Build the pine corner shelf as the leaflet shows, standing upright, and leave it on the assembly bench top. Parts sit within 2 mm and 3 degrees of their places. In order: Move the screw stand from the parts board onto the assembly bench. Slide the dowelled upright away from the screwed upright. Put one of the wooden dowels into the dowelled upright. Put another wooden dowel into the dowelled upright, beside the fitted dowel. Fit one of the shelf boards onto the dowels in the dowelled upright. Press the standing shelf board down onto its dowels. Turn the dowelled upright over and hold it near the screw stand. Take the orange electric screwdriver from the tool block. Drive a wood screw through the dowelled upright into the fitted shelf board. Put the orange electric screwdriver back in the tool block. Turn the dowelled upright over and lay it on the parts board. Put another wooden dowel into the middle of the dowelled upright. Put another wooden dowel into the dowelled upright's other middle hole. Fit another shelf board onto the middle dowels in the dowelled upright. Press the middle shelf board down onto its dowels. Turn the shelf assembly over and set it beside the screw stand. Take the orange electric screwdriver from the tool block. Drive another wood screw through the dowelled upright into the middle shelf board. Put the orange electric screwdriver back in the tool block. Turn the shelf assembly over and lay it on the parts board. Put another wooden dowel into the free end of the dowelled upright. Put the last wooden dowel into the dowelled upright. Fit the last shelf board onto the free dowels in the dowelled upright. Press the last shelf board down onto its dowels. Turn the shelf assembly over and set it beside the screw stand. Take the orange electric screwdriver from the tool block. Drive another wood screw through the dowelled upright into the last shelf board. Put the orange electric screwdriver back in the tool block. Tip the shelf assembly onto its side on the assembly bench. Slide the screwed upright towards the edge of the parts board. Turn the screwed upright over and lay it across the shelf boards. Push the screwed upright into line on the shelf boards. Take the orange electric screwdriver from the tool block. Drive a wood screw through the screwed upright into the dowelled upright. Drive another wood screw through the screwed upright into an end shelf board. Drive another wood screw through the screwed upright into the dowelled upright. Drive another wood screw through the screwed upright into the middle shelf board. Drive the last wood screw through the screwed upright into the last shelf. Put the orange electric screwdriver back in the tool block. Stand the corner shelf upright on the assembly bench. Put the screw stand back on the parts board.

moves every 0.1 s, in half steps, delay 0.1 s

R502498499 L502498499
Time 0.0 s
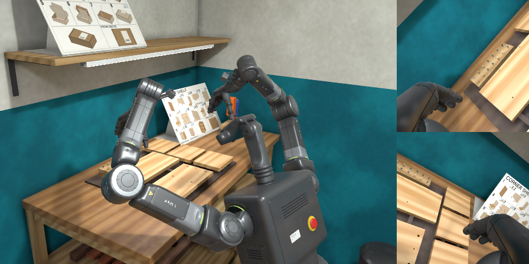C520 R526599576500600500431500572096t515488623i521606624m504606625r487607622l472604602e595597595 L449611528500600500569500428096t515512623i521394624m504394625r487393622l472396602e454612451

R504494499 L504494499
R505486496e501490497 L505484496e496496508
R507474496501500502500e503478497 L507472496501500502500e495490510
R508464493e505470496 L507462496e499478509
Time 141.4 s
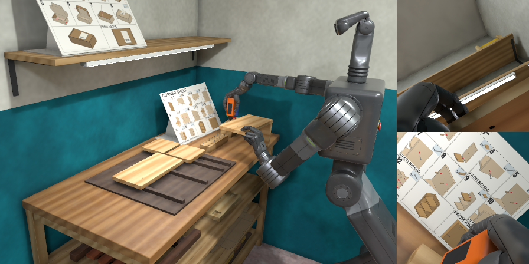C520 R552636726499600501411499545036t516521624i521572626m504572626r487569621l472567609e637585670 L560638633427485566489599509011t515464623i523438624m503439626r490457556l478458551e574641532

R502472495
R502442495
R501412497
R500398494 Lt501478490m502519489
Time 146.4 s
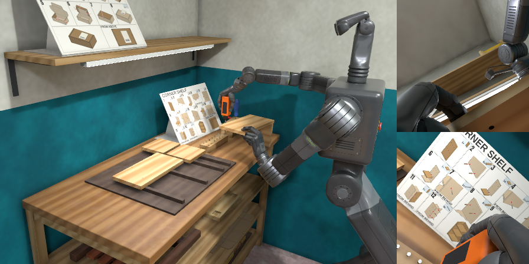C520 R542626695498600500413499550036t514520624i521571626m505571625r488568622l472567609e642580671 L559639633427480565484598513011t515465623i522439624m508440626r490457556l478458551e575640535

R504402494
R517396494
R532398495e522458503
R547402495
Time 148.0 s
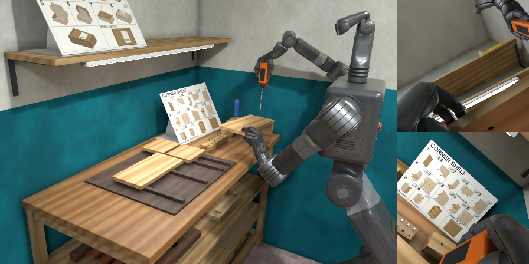C520 R588581693498600500414498550036t516520624i521571626m505571625r488568622l472567609e679570672 L560638633427480566484598513011t514465623i522439624m501440625r490457556l478458551e575640535

hold
hold
hold
hold
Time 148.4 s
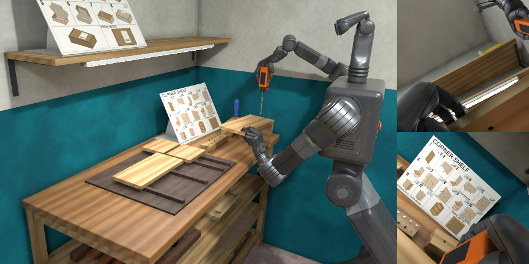C520 R589585693498600500413498550036t516520624i521571626m505571625r488568622l472567609e680571672 L559638633427480566484598513011t514465623i522439624m501440625r490457556l478458551e575640534

hold
R501504497502500499500
R501514497 Lt505476490i500503499m504519489
R501518497502500499500t500524494i498482494r501496499
R501512497
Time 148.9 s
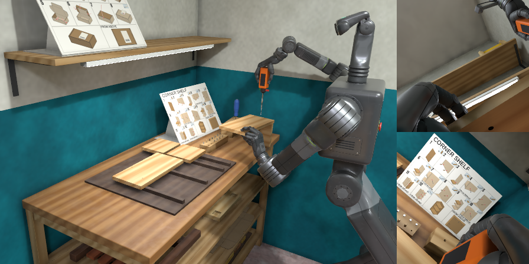C520 R589587693498600501413498550036t516520624i521571626m505571625r488568622l472567609e681571672 L559638633427480566484598513011t514465623i522439624m502440625r490457556l478458551e575640535

R501504497
hold
Lt503477491
hold
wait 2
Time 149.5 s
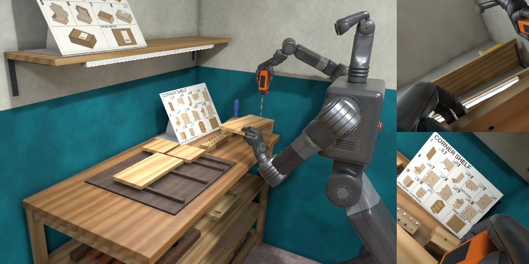C520 R589589693498600501413498550036t516520624i520571625m505571625r488568622l472567609e682572671 L560638633427480565484598513011t514465623i523439624m503440625r490457556l478458551e575640535

R501496496
R501500496
R501504497
R501506497
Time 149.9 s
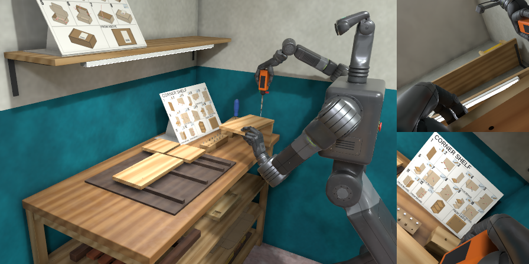C520 R589590693498600501413498550036t516520624i520571625m505571625r488568622l472567609e682572671 L560638633427480565484598513011t514465623i523439624m503440625r490457556l478458551e575640535

R501506497t499524494i500482495m500488496
R501506496
R499504496
R499504496
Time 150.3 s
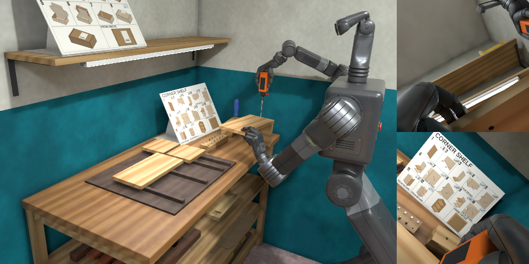C520 R589592693498600501413498550036t515520624i520571625m505571626r488568622l472567609e683573671 L560638633427480565484598513011t514465623i523439624m503440625r490457556l478458551e575640535

R499504498
R501506497
R501504497
R501500496
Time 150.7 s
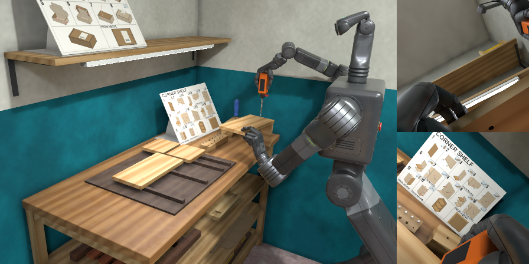C520 R589594693498600501413498550036t515520624i520571625m505571626r488568622l472567609e683573671 L560638633427480565484598513011t514465623i523439624m503440625r490457556l478458551e575640535

hold
R501496496
hold
R501496497
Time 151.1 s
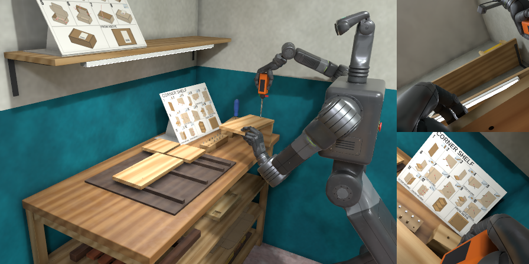C520 R589594693498600501413498550036t515520624i520571625m505571626r488568622l472567609e683573671 L560638633427480565484598513011t514465623i523439624m503440625r490457556l478458551e575640535

R501500497
R501506497
R501510496
R501510497
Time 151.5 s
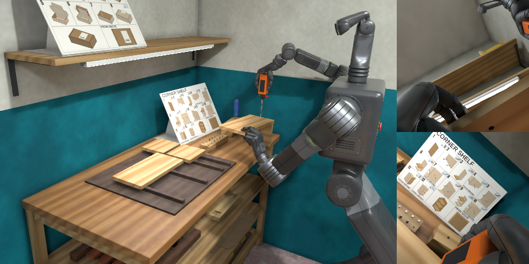C520 R589595693498600501413498550036t515519624i520571625m505571626r488568622l472567609e684573671 L560638633427480565484598513011t514465623i523439624m503440625r490457556l478458551e575640535

R499512498
hold
Lt502477491i499504499m502520489
R502512499
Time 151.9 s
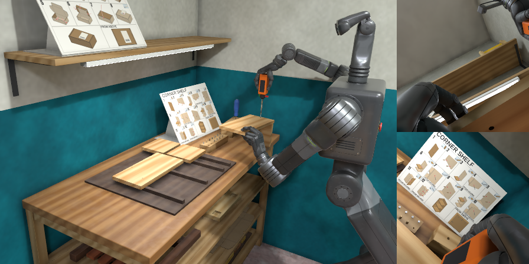C520 R588595693497600502413497550036t514519624i520570625m505571626r488568622l472567609e684573671 L560638633427480565484598513011t514465623i523439624m503440625r490457556l478458551e575640535

hold
Lt503476490i500503499m503520488
R501512497
hold
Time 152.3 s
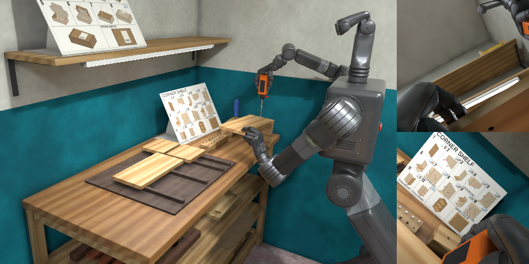C520 R588595693497600501413497550036t514519624i520570625m505571626r488568622l472567609e684574671 L560638633427480565484598513011t514465623i522439624m504440625r490457556l478458551e575640535

R502512499 L499498498m500519490
hold
R502514499
Lt500477490m498517490
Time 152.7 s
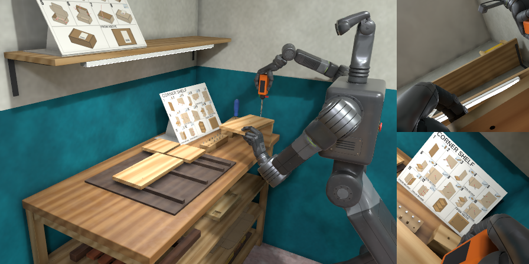C520 R589596693497600501413497550036t514519624i520570625m505571626r488568622l472567609e684574671 L559638633427480565484598513011t515465623i522439624m508440625r490457556l478458551e575640535

hold
hold
hold
Rt502524495i500483495
